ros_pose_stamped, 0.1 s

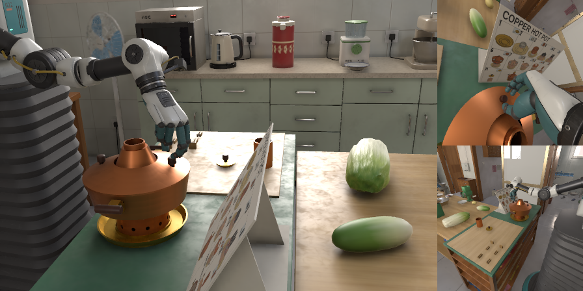R 669 -286 206, -15 2 -99, 86 -49 -14, 25, tips 14 27 124, 24 67 125, 6 67 125, -10 41 60, -22 40 55. Base. Camera 1042 -1146 567, -27 89 -36, 96 27 -4
pose: {position: {x: 0.6690, y: -0.2862, z: 0.2060}, orientation: {x: -0.861, y: -0.503, z: 0.061, w: 0.049}}
gripper: {position: 0.0251}
thumb: {thumb_x: 0.0144, thumb_y: 0.0268, thumb_z: 0.1240}
index: {index_x: 0.0238, index_y: 0.0673, index_z: 0.1255}
middle: {middle_x: 0.0057, middle_y: 0.0666, middle_z: 0.1251}
ring: {ring_x: -0.0101, ring_y: 0.0412, ring_z: 0.0603}
little: {little_x: -0.0220, little_y: 0.0400, little_z: 0.0546}
base: {forward: 0.0000, left: 0.0000, turn_left: 0.000}

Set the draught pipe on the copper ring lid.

pose: {position: {x: 0.6692, y: -0.2863, z: 0.2113}, orientation: {x: -0.861, y: -0.503, z: 0.061, w: 0.049}}
gripper: {position: 0.0245}
thumb: {thumb_x: 0.0145, thumb_y: 0.0272, thumb_z: 0.1240}
index: {index_x: 0.0238, index_y: 0.0668, index_z: 0.1256}
middle: {middle_x: 0.0067, middle_y: 0.0666, middle_z: 0.1251}
ring: {ring_x: -0.0101, ring_y: 0.0402, ring_z: 0.0653}
little: {little_x: -0.0210, little_y: 0.0390, little_z: 0.0586}
base: {forward: -0.0001, left: -0.0001, turn_left: 0.000}
